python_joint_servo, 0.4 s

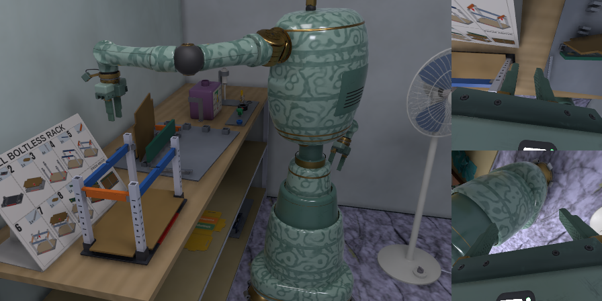R joints 22 -5 116 64 125 98 46, 78 -343 599, -1 50 -87, 1 -87 -50, 110. L joints 120 87 -117 69 -123 108 -32, 358 668 1075, 0 0 -100, 36 -93 0, 29. Torso joints 398. Base. Camera -870 1350 1566, 65 -64 -42, -71 -71 -2
right.servo_j([0.387, -0.093, 2.033, 1.124, 2.174, 1.708, 0.810])
right.gripper.move(0.110)
left.servo_j([2.089, 1.515, -2.034, 1.202, -2.149, 1.893, -0.562])
left.gripper.move(0.029)
torso.move(0.398)
base.move(0.000, 0.000, 0.000)

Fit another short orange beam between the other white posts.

right.servo_j([0.387, -0.091, 2.033, 1.120, 2.174, 1.706, 0.813])
left.servo_j([2.090, 1.515, -2.033, 1.205, -2.149, 1.893, -0.559])
base.move(0.022, -0.021, -0.046)
